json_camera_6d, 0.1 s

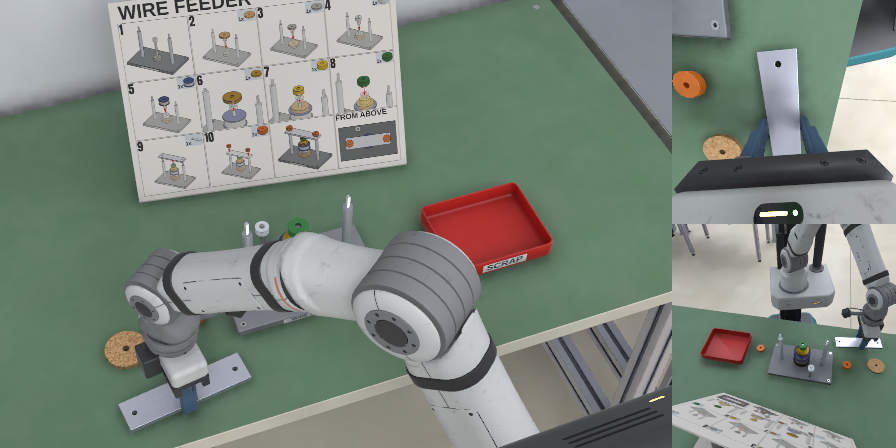R -204 217 1429, -2 65 76, 48 67 -56, 43. Camera 2099, 2 -65 -76
{"arm": {"position": [-0.204, 0.217, 1.429], "rotation": [0.876, -0.357, 0.324, 0.481, 0.675, -0.560], "gripper": 0.043}}

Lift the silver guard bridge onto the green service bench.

{"arm": {"position": [-0.204, 0.217, 1.429], "rotation": [0.876, -0.358, 0.324, 0.482, 0.674, -0.559], "gripper": 0.055}}
